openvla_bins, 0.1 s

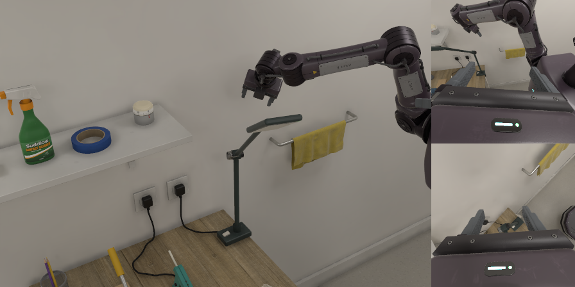R 134 -147 1690, -11 37 92, 95 31 -2, 76. L 525 -100 1216, -32 -12 94, 94 -11 31, 110. Camera 2086, -3 -85 -53

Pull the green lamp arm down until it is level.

123 134 129 121 116 133 169 128 128 128 128 128 128 255
